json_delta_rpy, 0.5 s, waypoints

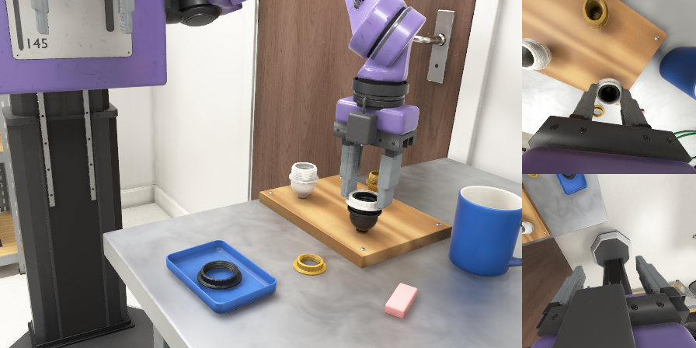R 358 -23 277, 0 0 -100, 0 -100 0, 94. L 589 285 79, 0 0 -100, 93 36 0, 44. Camera 1071 -159 338, -81 47 -35, 48 87 4

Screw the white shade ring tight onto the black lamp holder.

{"right": {"position": {"x": -0.4, "y": 0.0, "z": 0.3}}, "left": {"position": {"x": -0.8, "y": 0.3, "z": -1.4}, "rotation": {"roll": -0.4, "pitch": 0.3, "yaw": -79.1}, "grip": 0.32}}
